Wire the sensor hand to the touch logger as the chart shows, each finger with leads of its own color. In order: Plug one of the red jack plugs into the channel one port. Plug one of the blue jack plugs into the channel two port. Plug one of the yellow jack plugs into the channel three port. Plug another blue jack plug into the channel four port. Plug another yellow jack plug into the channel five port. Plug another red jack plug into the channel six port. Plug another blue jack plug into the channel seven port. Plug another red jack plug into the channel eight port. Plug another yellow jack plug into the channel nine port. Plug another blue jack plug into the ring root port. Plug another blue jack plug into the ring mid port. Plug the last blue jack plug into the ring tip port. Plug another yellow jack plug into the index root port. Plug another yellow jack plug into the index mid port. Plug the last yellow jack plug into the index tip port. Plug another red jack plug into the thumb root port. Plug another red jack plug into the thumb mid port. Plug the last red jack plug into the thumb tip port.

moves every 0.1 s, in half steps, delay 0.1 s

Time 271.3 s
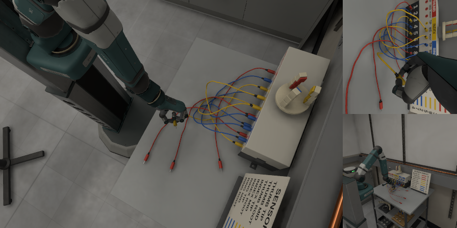C571 R480706309494585447596519518000t517536605i519557608m507545562e443567335

R523478587499466513500
R532480581498464514500
R538482576497464512500
R546484570497466512500
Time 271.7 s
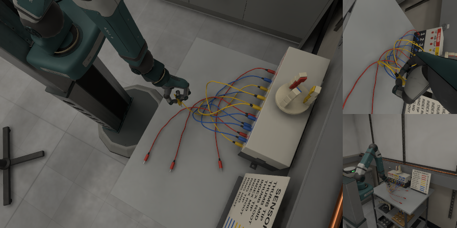C571 R485701325500583444586528542000t517536605i519557608m507545562e443562346

R553486566497466512500
R560488563497466512500
R568488557495466514500
R578492550495468514500
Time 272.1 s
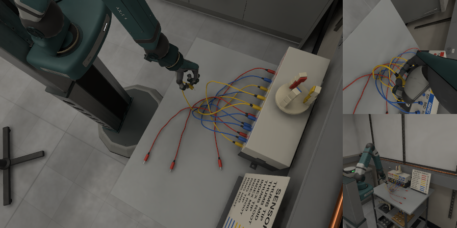C571 R498698337507581442570538561000t517536605i519557608m507545562e444562355

R587496541495468514500
R597500531493470515500
R601504520495474514500
R604510506495480511500
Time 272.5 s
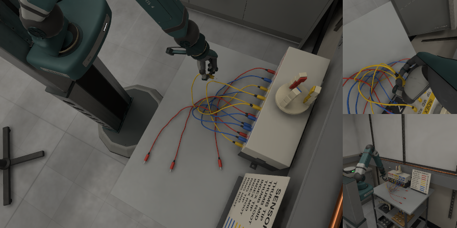C571 R518698344511579440550548572000t517536605i519557608m507545562e452568358

R602512495495484511500
R600516484496488508500t504518490
R598518476496492505500
R592518470
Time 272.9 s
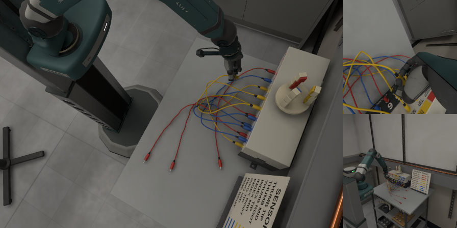C571 R540702341511578439540553575000t518536605i519557608m507545562e463583357

R583518467498500501500
R563514471
R544510478
R522504489
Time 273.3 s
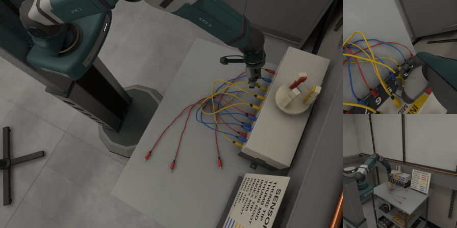C571 R554705335510578438539554575000t518536605i519557608m507545562e470596354

hold
Rt503516491i503483487
R500500500t502512494i502486490
R500500500500502500500t502508497i502490493m500501499
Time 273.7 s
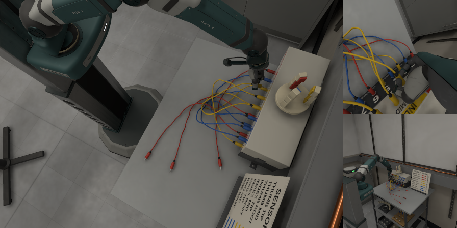C571 R555705335510578438539554575000t518536605i520557607m507545562e470597354

Rt502506498i501491494
hold
Rm500500501
R503500498
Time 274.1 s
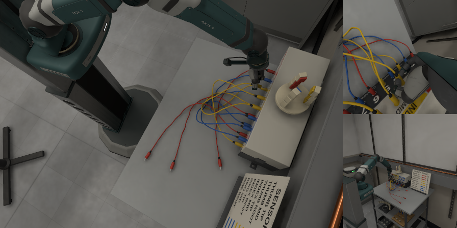C571 R555705335510578438540554574002t519534606i519557607m507546562e470597354

R509498496500502497500
R511498495500504497500
hold
hold
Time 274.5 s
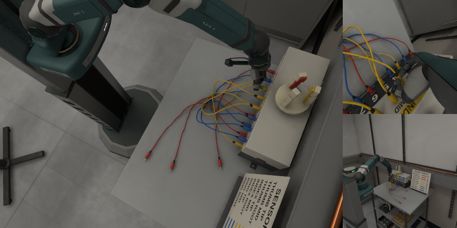C571 R557705334510578438542553574002t519534606i519557607m507546563e471598354

hold
hold
R500500500500498500500
R500502500499494506500
R500502500498488511500
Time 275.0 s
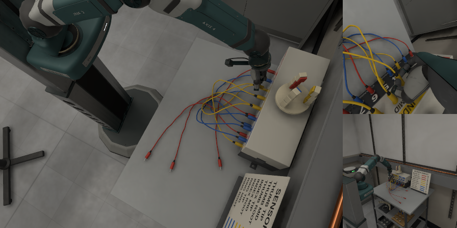C571 R557705334510578438540554574002t519534606i519557607m507546563e471599354

R500502500497484512500
R500502500497484512500
R502502499499490508500
R503500498
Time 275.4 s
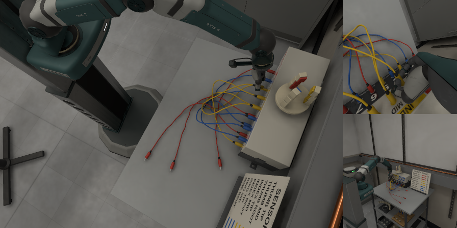C571 R557706334510578438528558577002t519534606i519557607m507546563e472602354

R505498496
R505500496
R508500497
R509500496
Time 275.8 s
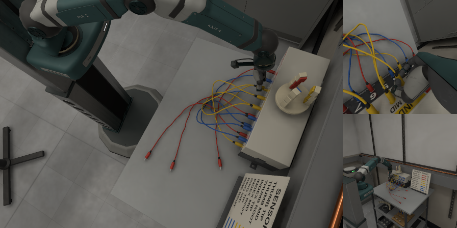C571 R558706333509578438527558577002t519534606i519557607m507546563e472604354

R508500497t500508496i501492495
R506496501
R504496502t500509496i502491494m500499500
R506496501t500511495i502489493
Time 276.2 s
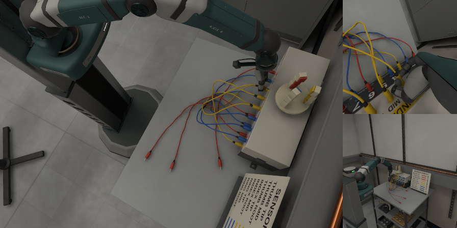C571 R559705333509578438527558577002t519534606i519557607m507546563e473605354

Rt501513493i503487491
Rt500515492i503486490
R503498500t501517491i504484489
Rt501519489i504483487
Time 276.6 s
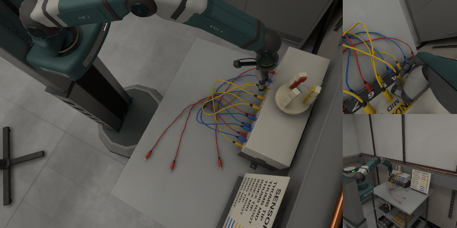C571 R560705333509578438527558577001t519535606i519557607m507545563e473606354

hold
R508498497
R513496493
R516494491
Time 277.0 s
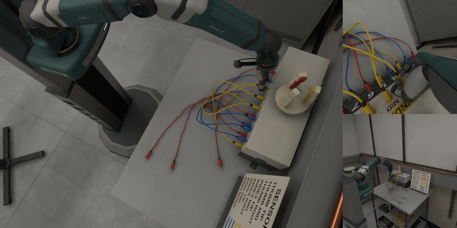C571 R560705333509578438527558577001t520535606i519557607m507545563e473607354

R515496489
R515494489
R515496489499502498500
R514496492
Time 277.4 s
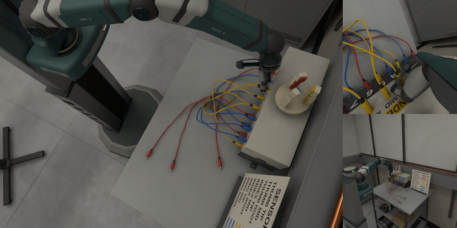C571 R562705332509578438526558577000t521536605i519557607m507545563e474609353

R514496495t498517491i504481487
R510496497
hold
hold
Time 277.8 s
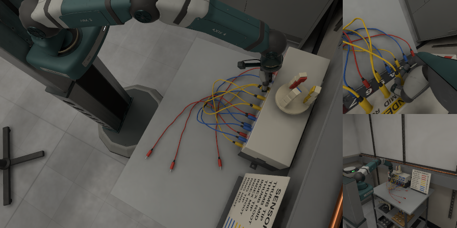C571 R562705332509578438527558577000t521536606i519557607m507545563e474610353

R504498499500500500500
R501498502
R498500501
R497500502t498513493i503485490
Rt500505498i501494497
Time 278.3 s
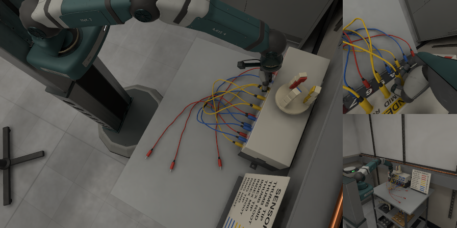C571 R562705332509578438527558577000t520536606i519557608m507545563e474609353

Rt501499500i500501500
Rt501497501i500503500
Rt501495501i500505500
Rt498494500i499507500m500499505
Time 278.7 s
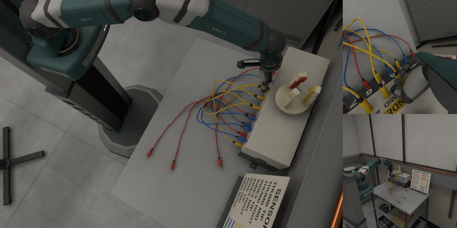C571 R562705332509578438527558577004t521533607i519559608m507545563e474609353

Rt497495500i499505500m500499506
Rt497499500i499502500m500500506
R498496501m500500506
R491486511500498500500m500500506
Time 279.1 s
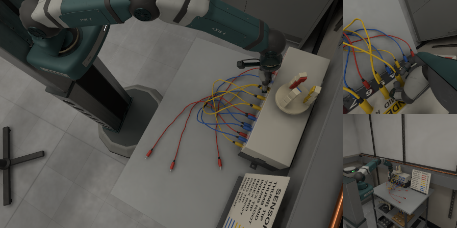C571 R562705332509578438527558577011t518528607i517565608m507544569e474609353

R480474524500496500500t500501499
R459456535500496497500
R436448534500500497500
R419456517502508496500
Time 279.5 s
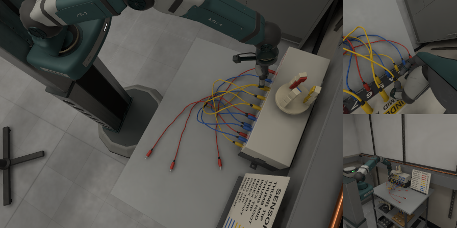C571 R555698338511578438526558577010t518530606i517565608m507544574e468592356

R408472495503516493500
R407490474503524490500
R409504460505528489500
R412514453505532489500
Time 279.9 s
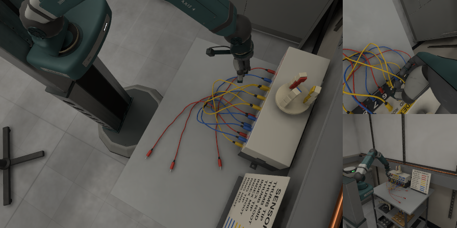C571 R536693335508578438540554574010t518530606i517565608m507544574e458575354

R416516450505534486500
R421518449505534486500
R422520448503532488500
R424520446503532488500
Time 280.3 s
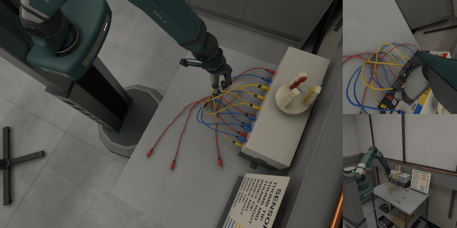C571 R520697326502580440560547565010t518530606i517565608m507544574e452570350

R427520447503532488500
R428520448503532488500
R428520448503534488500
R429518450503534488500
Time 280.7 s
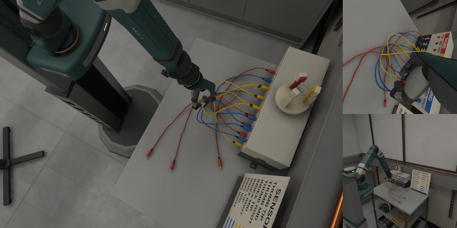C571 R502702314495582443580538547010t518530606i517565608m507544574e447567342

R429518450502532486500
R430518452502532486500
R430518452502532486500
R433518452502532486500
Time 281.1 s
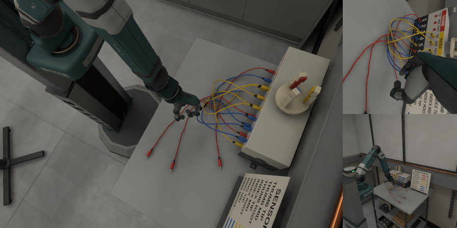C571 R489705305490584446591529528010t518530606i517565608m507544574e445568336

R433518452501534487500
R433518452501534487500
R433518455501532487500
R433520455501532487500
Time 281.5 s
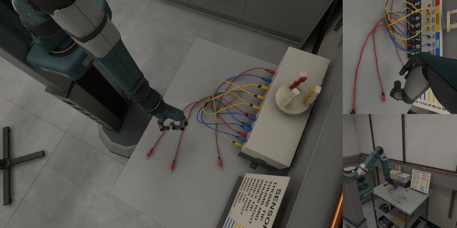C571 R475709296486586451598519505010t518530606i517565608m507544574e442570327

R434524454501534487500
R435528455499534486500
R435534455498532487500
R437548457498530487500
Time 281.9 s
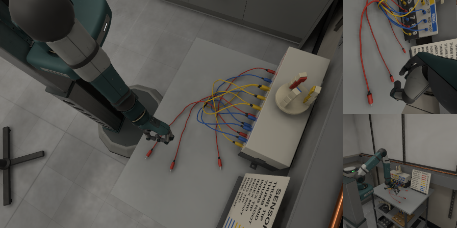C571 R461714287483588456598509480010t518530606i517565608m507544574e438576316

R443560462499528488500
R460560475500520493500
R479550485498510497500
R492530496
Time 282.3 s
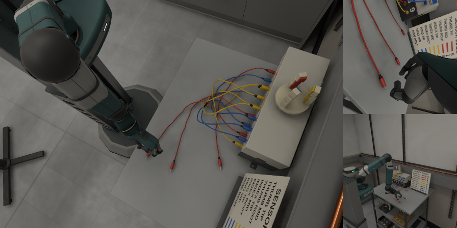C571 R450727279482589459592501460010t518530606i517565608m507544574e436592302

hold
R497500500500500500500
hold
R500500500
